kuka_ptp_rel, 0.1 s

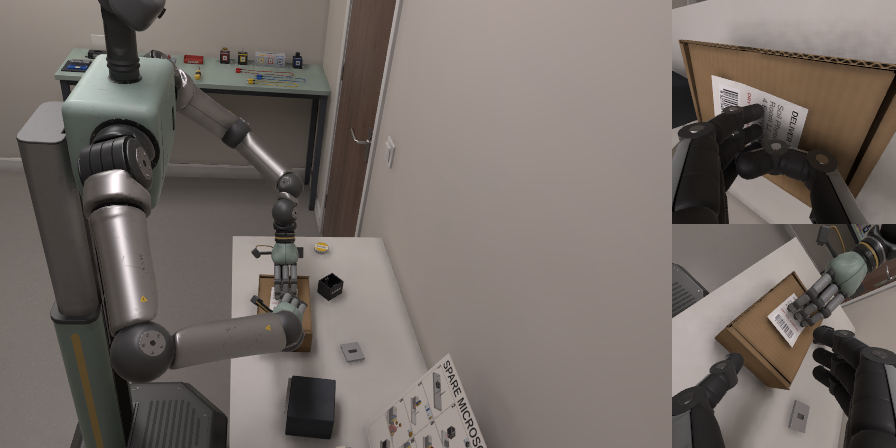R joints 19 62 -44 103 -52 18 58, 412 -174 161, 2 81 -59, 57 47 67, 72, tips 0 -52 145, 23 37 147, 0 37 146, -23 38 146. L joints 40 34 -70 97 -55 -21 38, 433 6 75, 3 -51 -86, 1 86 -51, 0, tips 0 -25 103, 23 -29 146, 0 -30 147, -23 -30 147. Torso joints 942. Base. Camera 314 -1155 1158, 17 80 -58, 99 -12 12

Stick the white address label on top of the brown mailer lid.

R: PTP_REL {A1 -4.11, A2 4.79, A3 1.02, A4 3.90, A5 6.30, A6 -0.27, A7 4.05}
R: GRIP(60.5)
L: PTP_REL {A1 0.05, A2 0.00, A3 0.03, A4 0.01, A5 -0.08, A6 0.03, A7 0.06}
